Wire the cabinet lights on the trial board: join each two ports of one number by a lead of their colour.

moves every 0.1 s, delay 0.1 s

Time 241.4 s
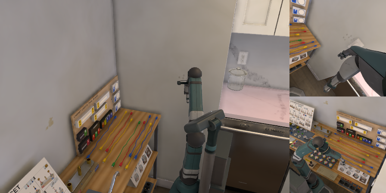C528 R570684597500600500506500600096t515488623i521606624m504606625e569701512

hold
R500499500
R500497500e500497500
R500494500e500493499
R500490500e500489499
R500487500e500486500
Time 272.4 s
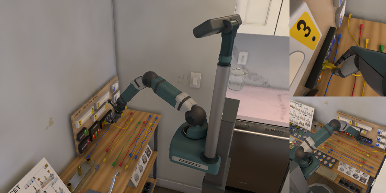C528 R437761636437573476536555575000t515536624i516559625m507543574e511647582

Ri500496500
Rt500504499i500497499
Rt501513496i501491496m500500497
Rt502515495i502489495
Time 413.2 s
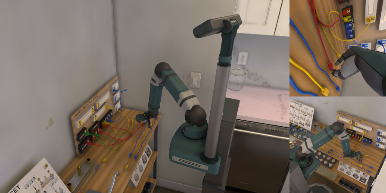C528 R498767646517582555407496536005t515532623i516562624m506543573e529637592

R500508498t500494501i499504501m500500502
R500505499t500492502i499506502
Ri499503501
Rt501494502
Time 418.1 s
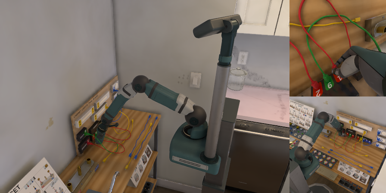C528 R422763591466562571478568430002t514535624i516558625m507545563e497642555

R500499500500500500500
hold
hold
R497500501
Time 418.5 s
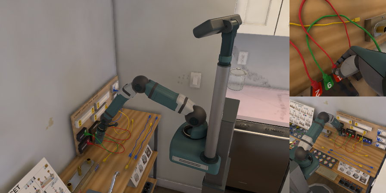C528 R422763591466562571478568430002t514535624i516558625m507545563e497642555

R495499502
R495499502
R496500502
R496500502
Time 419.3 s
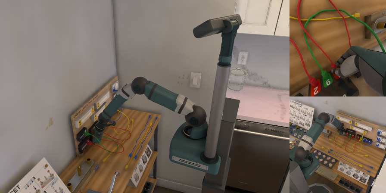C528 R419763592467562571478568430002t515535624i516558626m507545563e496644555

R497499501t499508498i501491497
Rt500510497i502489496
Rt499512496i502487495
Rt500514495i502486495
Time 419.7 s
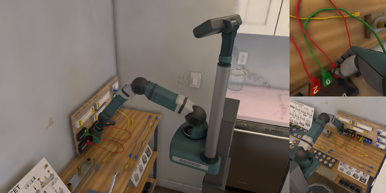C528 R418762593467562571478568430001t515535624i516558625m507545563e496645555

Rt500516494i502484494
Rt500518493i503483493
Rt500517494
Rt501520492i504479491
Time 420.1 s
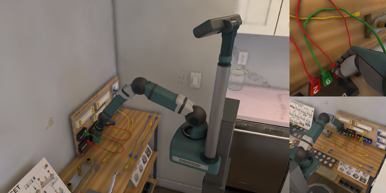C528 R418762593467562571478568430001t515536624i516558625m507545563e496645555

R497499500t502526488i505473487
R496499500t502527488
R494499501t502527488i505472486
R493499503
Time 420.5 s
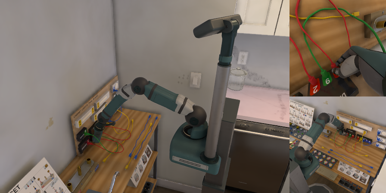C528 R418762593467562571478568430000t515537624i517558625m507545563e496645555

R491499503
R491499504
hold
hold
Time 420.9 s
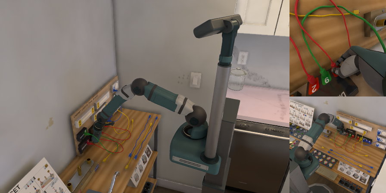C528 R416762593467563571478568430000t516537624i517558625m507545563e495646555

R497499502
R499500500
R499500500
hold
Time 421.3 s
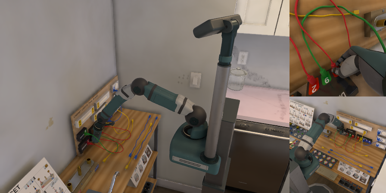C528 R417762593467562571478568430000t515537624i517558625m507545563e495646555

hold
R499500501t500514495i502485494
Rt500501500i500499500
Rt500498500i500502500
R500499499t500496500i500504500
R505496494500499500500t500491500i500508500m500500502
R511491490t500491500i499508499m500498506
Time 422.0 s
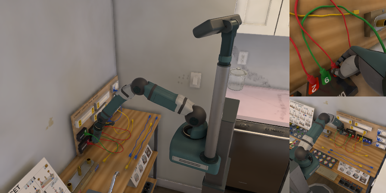C528 R417762593466562571478568430005t515533624i516562626m507545563e495646555

R521484495499502501500t500494500i499504500m500500506
R530480505499507503500m500500506
R536479519497514505500m500499505
R538481529496519507500
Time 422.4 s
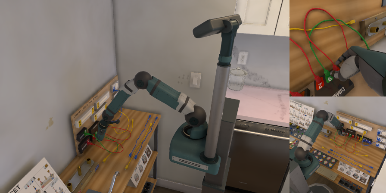C528 R427755592469562572471566431015t515526624i515568626m507544570e500636554

R537484535496521508500m500500503
R536486537496522509500
R535487538496523510500
R534488538496523510500
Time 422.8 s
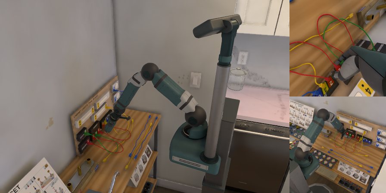C528 R445747608486563576438555443015t515526624i515568626m507544574e512624561

R533489537496523511500
R533489536496523511500
R534489536496523512500
R534491537496523512500
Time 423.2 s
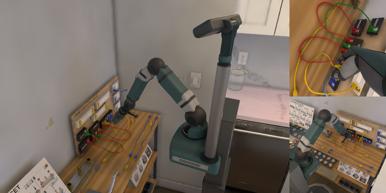C528 R458743621500567575417541463015t515526624i515568626m507544574e518620565

R533493538496523512500
R533495539497522513500
R531501541498522513500
R527508543497521513500
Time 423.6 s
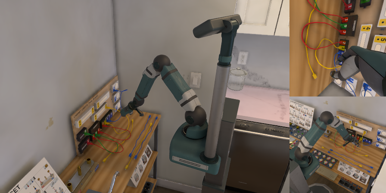C528 R473741636511571569403522492015t515526624i515568626m507544574e526618572

R518520546498519513500
R510531545498517513500
R504537538499514511500
R501536529499510509500
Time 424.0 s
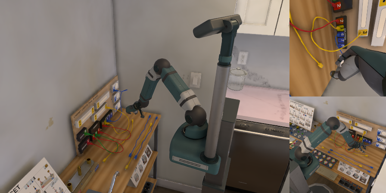C528 R480751655515577563402503520015t515526624i515568626m507544574e527628584

R501530518500506506500
R500523509501503503500
R500513503
R500504500500500500500
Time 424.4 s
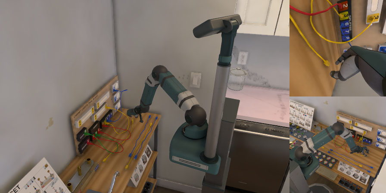C528 R481763662514578561404496528015t515526624i515568626m507544574e525641592

hold
hold
hold
R497505496500499500500t500499501i500499500
R495511492500498500500t500505499i500494498
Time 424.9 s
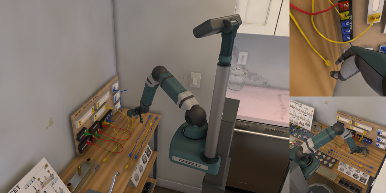C528 R481763661514578561404496527015t515526624i515568626m507544574e525643592

R495514492t500502500i500498500
R497513494500499500500t501507499i501493499m500500499
R498510497t501512497i502488497m500500497
R499509499t500498500i500502500m499500501
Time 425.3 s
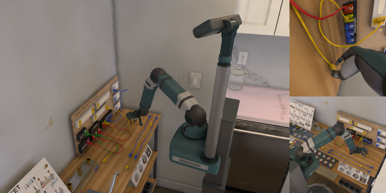C528 R479769659513578561403496526007t516531624i516562625m507544573e523647593

Rt499494501
Rt500493502i498509502m500500502
Rt501494502i499504501
Rt501494502
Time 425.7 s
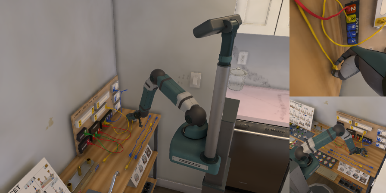C528 R479770658513578561403496525009t514530623i516565625m506544574e522647593

Rt502503501i500494500
Rt502505501
Rt502506500i500494500
Rt502507500i501494500
